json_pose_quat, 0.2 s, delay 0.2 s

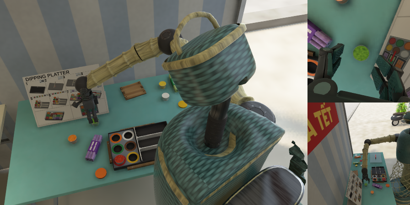R 806 81 890, -1 1 -100, 92 -40 -1, 75. Base. Camera -192 350 2039, 55 -38 -74, -60 -80 -3
{"arm": {"position": [0.806, 0.081, 0.890], "rotation": [0.007, -0.835, -0.550, 0.003], "gripper": 0.075}, "base": [0.000, 0.000, 0.000]}

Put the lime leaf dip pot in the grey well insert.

{"arm": {"position": [0.810, 0.080, 0.874], "rotation": [0.002, -0.835, -0.550, -0.003]}}
